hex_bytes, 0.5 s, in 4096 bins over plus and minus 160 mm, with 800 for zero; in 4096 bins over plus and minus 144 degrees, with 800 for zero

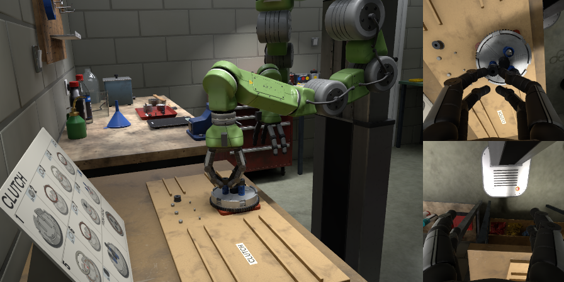R 197 374 1284, 0 100 0, 38 0 -93, 126, tips 18 -74 147, 18 74 147, -18 74 147, -18 -74 147. L 23 339 867, 0 100 0, 100 0 -3, 16, tips 18 15 146, 18 -18 146, -18 -13 146, -18 12 146. Base. Camera 430, -1 26 97, 100 4 0

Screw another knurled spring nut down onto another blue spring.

80180280080080080000080080080080080080080080080080080080087073680A7FE7FFB35FF08007C77E38008527DE8008517DB8007B47DE800800800
